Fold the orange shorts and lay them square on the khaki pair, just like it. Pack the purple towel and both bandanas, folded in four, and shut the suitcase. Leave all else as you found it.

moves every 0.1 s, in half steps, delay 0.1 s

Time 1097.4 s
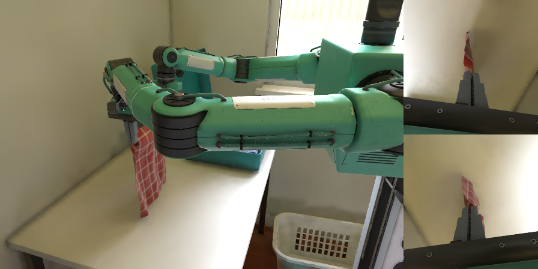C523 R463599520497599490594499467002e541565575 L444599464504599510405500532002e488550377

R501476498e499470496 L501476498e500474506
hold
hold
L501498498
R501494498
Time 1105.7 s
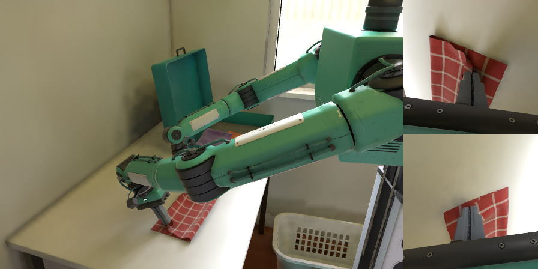C523 R492668510540588477586454475002e548592565 L468668453548588494418547533002e499584391

R501498498
hold
hold
L499498498
R502498499499500498500 L495498497
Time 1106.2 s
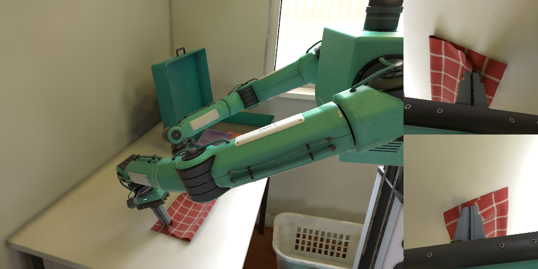C523 R492668510541588476585454476002e548592565 L468668453547588494418547533002e499584391

L491498496
R499498498499500498510 L489498497500502500510
R499498498500500500507 L493498498500502500507
R499498498500500500505 L498498499500500500512
R502496499 L499496498
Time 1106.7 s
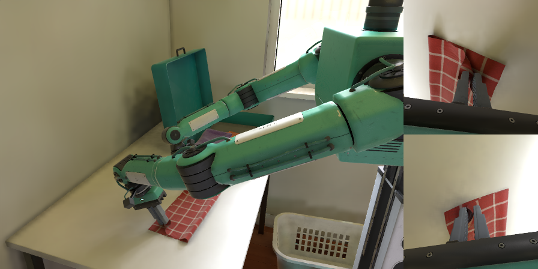C523 R492668510542588476585453476008e547592564 L466668453547588493418547534008e499584394

R502496499500500500508 L501496498501500502511
R500496500 L501496498
R499496498 L501496498
R499496498
hold
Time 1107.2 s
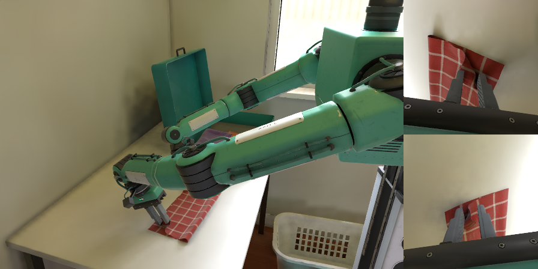C523 R491668510542588476585453476023e547592564 L465667453547588493418546534023e499583393

hold
R500498500 L499498498
R490498503 L489498499
R481498507 L479498499
R475498509 L473498501
R473498509 L473498501499500498500
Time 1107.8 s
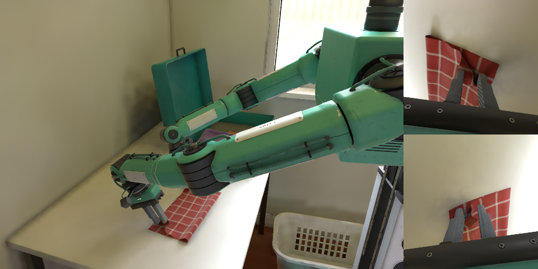C523 R489668511542588476585453476023e546591563 L463667453547588493418546533023e499583397

R473496509501498502500 L471498501
R473496509 L477498500
R475498509 L489496499e533492593
R477498508 Le530496573
R485496504 L505494495
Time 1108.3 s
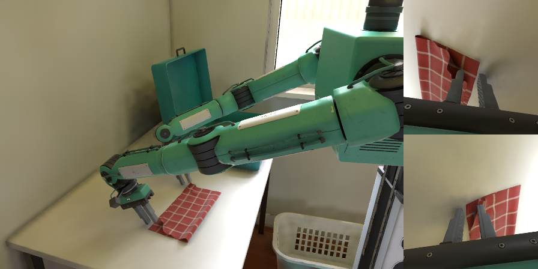C523 R482668514542588476585453476023e542591559 L455668454548587493418547533023e505582417

hold
R501498498
hold
hold
hold
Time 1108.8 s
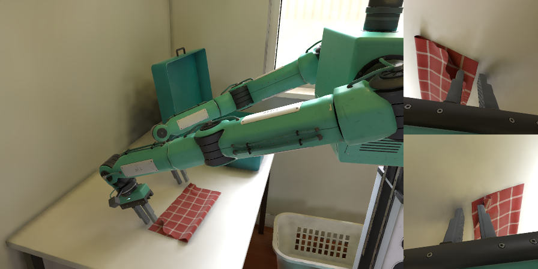C523 R480668515541588476585453476023e540590558 L455667454548588493418547533023e508581424

hold
R503490497501500504521 L501492496501500504521e470500434
R505484497502502508500 L503484495502500508500
R505480497505502509500 L511474487505498509500
R507480496505502509500 L515472488506498509500
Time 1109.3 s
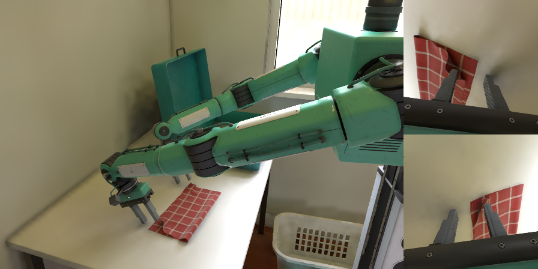C523 R480666515538589477587457475044e542590560 L455666454545589493417544534044e502581410

R508480498503500510500e505486517 L512474492505498509500
R508474500503502512500 L512470497506498513500
R510462497505502517500 L511458495507498519500
R513452494508504523500 L510448489508498523500
R514446492509504525500 L511446489511496524500
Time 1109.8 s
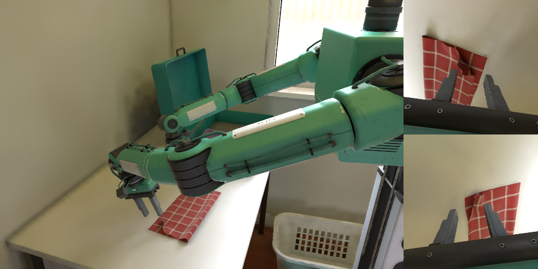C523 R482659514527594480591469473044e546586568 L457658452533594499411531534044e495577386

R520454499509502525500 L516452483511496524500
R530466513509502525500 L521464471509498525500e498472418
R541474520509504525500 L525472462509498525500e504474414
R544474523509504527500 L524474460511496526500e508478415
R534480518506502521500 L521480470510498520500
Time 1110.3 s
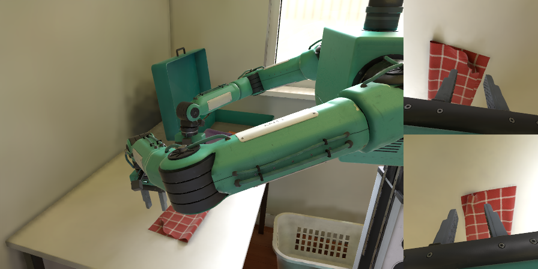C523 R489649516504599488594493468044e557581580 L462648446510599507406507533044e494569363

R517490508 L512488482
R504498501501500502500 L503496495501500502500
hold
hold
R502500493502514499497 L507502502498506501497
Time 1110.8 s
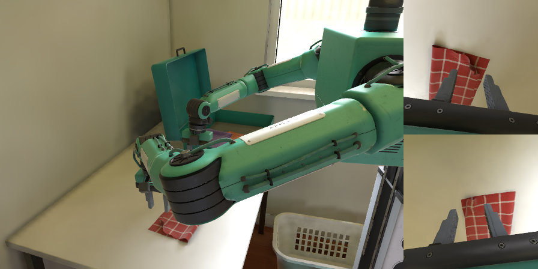C523 R492648518496599490594500467044e563579584 L464646443503599510405499533044e496567354

R503502489501526498500 L510504508498514501500
R503506487501532498500 L511508510498516501500
R503506489501534498497 L508508508499516502497
R503506489501534498500 L509508510499516502500
R503504489501534498496 L511506510499518502496
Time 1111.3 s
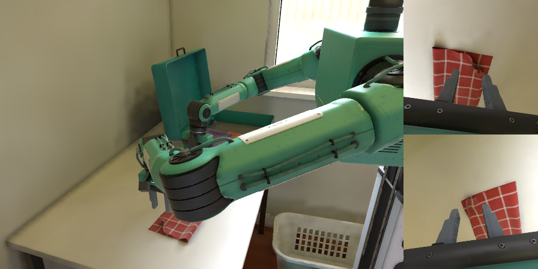C523 R492649516496600492584499445038e562581583 L466648445503600508410499544038e495568356

R503506487502534499500 L510506508498518501500
R503506487502534499500 L508506508498516501500
R503506489501532498500 L509508510498516501500
R503506489501532498497e491508488 L509508510499516502497
R503506489501534498500e491508488 L511508510499516502500
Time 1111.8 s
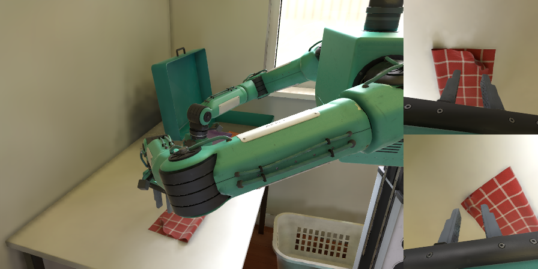C523 R493651513496600494564498423031e561585580 L468651448504600506418500557031e495569360

R503504489501534498496e491510488 L510506508499516502496
R505506486501532498500 L510508508496518501500
R505506486502532499500 L509506510496518501500
R503506489502534499500 L509506510499516502500
R503504489501534498497 L508506508499516502497
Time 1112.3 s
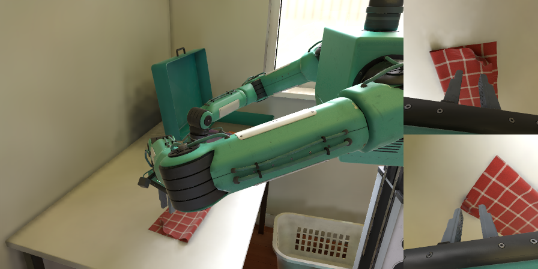C523 R493653510496600497537499407027e560587578 L470653451503600503428500569027e494570364

R505504486501532498500 L511508510499516502500
R505506486501532498497 L509508510498516501497
R503506489501534498500 L509508510498516501500
R503508489501534498500 L508508508499518502500
R502516491502532499500 L505516505499518502500
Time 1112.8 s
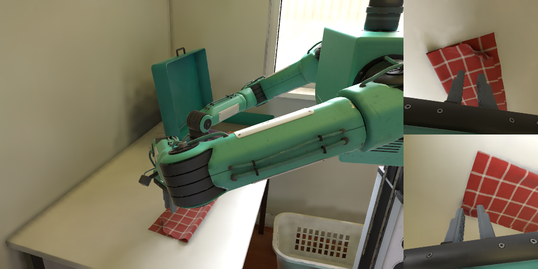C523 R494655508498600499510499401021e559591575 L471655453502600501437500578021e494570368

R500528492502532499500 L501524502501518502500
R498534494499532498500 L496528501501518502500
R498534494499530498500 L496528501499518502500
R497532495500532500500 L496528501498520501500e501508520
R497532497500530500500 L496526501500518500500
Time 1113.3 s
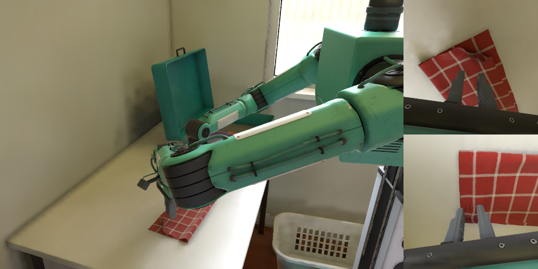C523 R493663506500600500479500402021e560597571 L471662454500600500453500588021e494573371

R494522500500518500500 L488518495501512502500
R490512503500506500500 L481510491501504502500
R486504504 L476506488
R487504506 L476506488
R487504506 L475504486
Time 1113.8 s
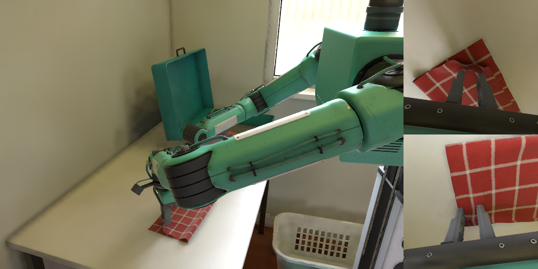C523 R490668507500600500468500405021e560600568 L466666453500600500459500591021e495575372

R489504505e489494497 L478504487
R493506504 L483510490
R495510503 L492514494
R496512501 L495516497
R498510499 L497514497
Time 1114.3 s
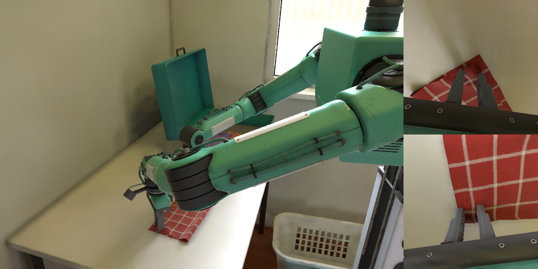C523 R488670508500600500468500405021e558599567 L462669451500600500459500591021e495576373

R499506498 L499508498500500500497
R499500498500500500497 L499502498500500500508
R502498499 L502498499
hold
hold
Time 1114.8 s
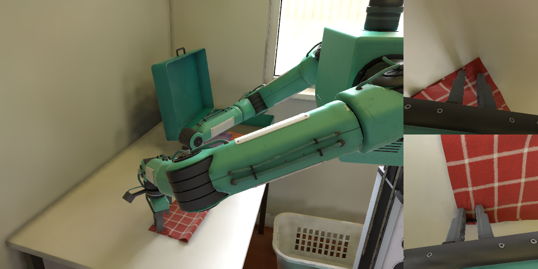C523 R487672508500600500468500405018e558600567 L461671451500600500459500591019e496577373

R501496498 L501496498
R499482498 L498484499
R498468499500500500503 L496468499
R496460499 L493460498
R499460496500500500508 L496460499500502500510e491476498
R510464483501500502500 L503464510499512498500
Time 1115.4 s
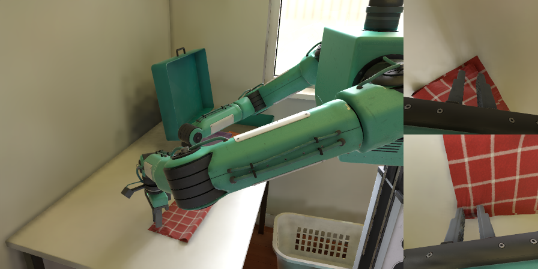C523 R487667508500600499468499405021e557598568 L460666451500600500459500591019e495575372

R523468469501500504509 L511468524501522498508
R531470463503500503500 L515472531501526498500
R533470462503500503509 L515472531501526498509
R533470460 L515472533501528496500
R531472461501500502509 L515472531501528496509
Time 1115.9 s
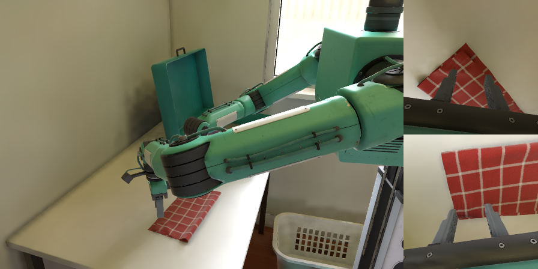C523 R492658501498600501468500405046e557598568 L462658457502600500476500597046e493570375

R531472461501500504500 L515472531501528496500
R529472463 L514472529501526498500
R520480476501500502500 L511482518
L505492505500506500500
hold
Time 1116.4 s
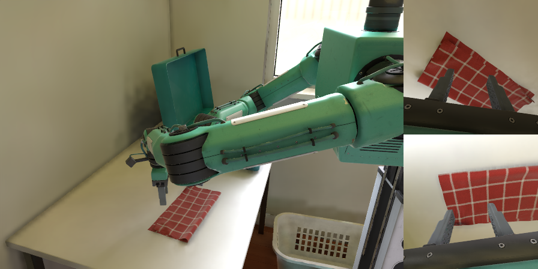C523 R499652492495600501468500405055e556599566 L465652464505600500497500600055e492568381

hold
R502510477501502502504 L510510514499510498504
R505520455501504504507e483516469 L516520529499522498508
R506526445501504504500 L520526536501528496500
R502526448503504505504 L518524535501528496504
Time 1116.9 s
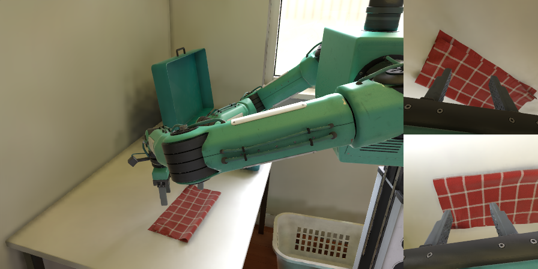C523 R499654488494600502466500406062e555601563 L466654467506600499506501600063e493569385

R504526445503502505500 L518524535499526496500
R504526447502502506504 L520524534499526498503e512512551
R504526447502504506500 L520526534501528498500
R505526451501504504500 L517524533501526498500
R504526468 L512524520499516498500
